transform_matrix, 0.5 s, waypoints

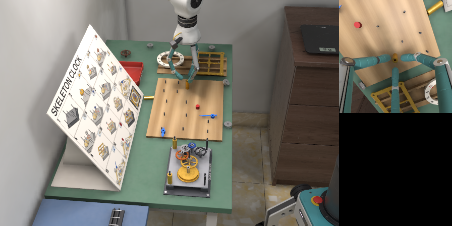R 542 -285 57, 0 -1 -100, 33 -95 1, 25, tips 0 -19 200, 16 9 199, -17 9 200. Base. Camera 770 931 946, -10 -76 -65, -99 15 -2
matrix: 0.945 0.326 -0.002 0.542 0.326 -0.945 -0.007 -0.285 -0.004 0.006 -1.000 0.057; gripper: 0.025; thumb: 0.000 -0.019 0.200; index: 0.016 0.009 0.199; middle: -0.017 0.009 0.200
base: 0.000 0.000 0.000

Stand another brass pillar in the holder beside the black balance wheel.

matrix: 0.945 0.326 -0.001 0.541 0.326 -0.945 -0.007 -0.287 -0.004 0.006 -1.000 0.037; thumb: 0.000 -0.019 0.199; index: 0.016 0.010 0.199
